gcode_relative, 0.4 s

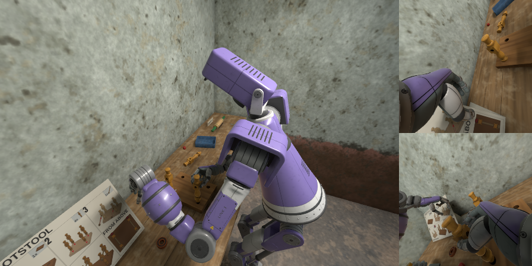R 306 105 918, 4 97 -25, 100 -4 -1, 27, tips 15 24 125, 24 65 126, 6 66 125, -10 43 56. L 494 312 953, 21 23 -95, -74 68 0, 41, tips 15 -19 124, 23 -75 125, 7 -75 125, -10 -40 66. Base. Camera -19 666 1583, 41 -76 -50, -89 -45 -4

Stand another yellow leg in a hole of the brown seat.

T1 G91 G1 X1.1 Y-0.1 Z-11.6 A0.5 B1.0 C-0.5 S11.5
T1 M100 (thumb) 1.1 0.5 0.5
T1 M100 (index) -0.1 -1.0 -0.4
T2 G91 G1 X0.0 Y0.0 Z0.0 A0.0 B0.0 C0.0 S41.4
